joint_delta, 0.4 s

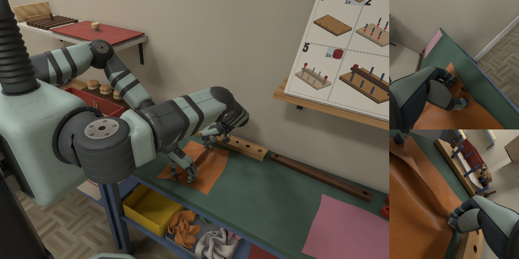R joints 93 16 22 51 -21 -52 -93, 573 -150 13, 1 1 -100, -11 99 1, 0, tips 13 37 102, 14 47 106, 4 45 104, -11 40 102. L joints 99 -10 46 93 10 6 -69, 375 -161 13, -1 0 -100, -15 99 0, 44, tips 13 -13 105, 18 -69 106, 3 -69 105, -11 -70 102. Torso joints 723. Base. Camera -155 -554 694, 68 44 -58, 55 -83 2

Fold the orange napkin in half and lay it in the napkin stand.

R499500501498500499500501t503518492i503483493m501494497r500500500 L497500497500499502498537t501533494i500483499m500475498r500483500 B500500500
